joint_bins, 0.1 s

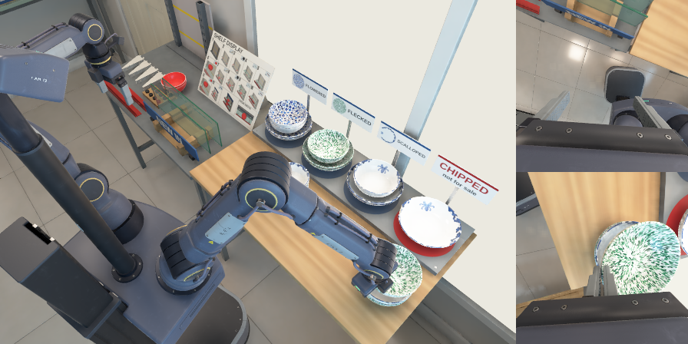R joints 28 23 -44 93 24 45 -151, 297 -615 141, 20 -7 -98, 92 -34 21, 5. L joints -5 -7 -3 96 -20 92 2, 329 307 383, 0 0 -100, 0 -100 0, 110. Torso joints 532. Base. Camera -150 -604 1084, 50 38 -78, 56 -83 -5

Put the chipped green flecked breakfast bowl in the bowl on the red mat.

127 127 128 127 127 129 130 0 128 128 128 127 128 129 128 255 127 128 128 128
